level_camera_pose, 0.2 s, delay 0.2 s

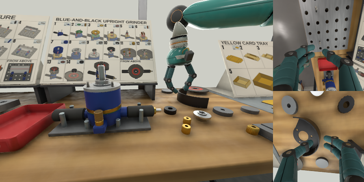R 171 93 374, 15 99 0, -99 15 -4, 28, tips 0 -23 146, 12 22 146, -12 22 147. L -479 -45 132, 0 100 0, 7 0 100, 19, tips 0 19 145, 12 -18 146, -12 -18 147. Base. Head -6 16. Camera 150, 0 27 96, 100 0 0
R543523343515599500401515496028t500500500i500500500m500500500 L380489283500600500507500600019t500500500i500500500m500500500 B500500500 E500500

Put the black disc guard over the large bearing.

R543530343517599500401517496028 Lt500501500i500499500
